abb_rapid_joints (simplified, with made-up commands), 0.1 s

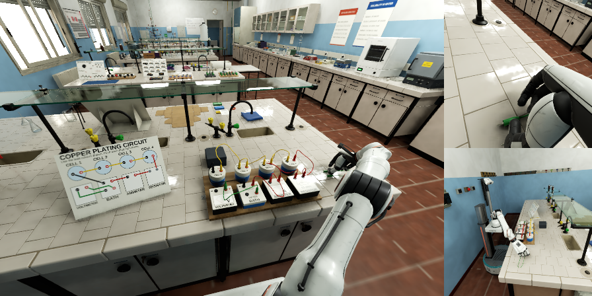R joints 57 59 48 20 52 -36, 620 -621 922, 22 28 -94, 70 -71 -5, 17, tips 25 40 155, 25 94 157, 8 62 105, -14 57 93, -31 55 85. Torso joints 516. Base. Camera 28 137 1599, 80 -15 -59, -18 -98 0
MoveAbsJ [57.0,59.2,48.5,19.6,52.2,-36.3], v10, fine, tool0;
g_MoveTo 16.8;
Set_thumb [24.5,39.7,154.9];
Set_index [24.5,93.6,156.7];
Set_middle [8.5,62.0,104.9];
Set_ring [-13.9,57.4,93.3];
Set_little [-30.6,55.4,84.8];
Set_torso [516.1];
Set_base [0.0,0.0,0.0];

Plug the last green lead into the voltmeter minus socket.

MoveAbsJ [56.5,57.5,53.7,22.1,47.9,-36.4], v300, fine, tool0;
Set_thumb [24.6,39.6,155.0];
Set_index [24.4,92.8,156.3];
Set_middle [8.4,62.2,105.2];
Set_ring [-13.9,57.5,92.9];
Set_little [-30.3,55.4,84.8];
Set_base [0.1,-0.1,0.0];
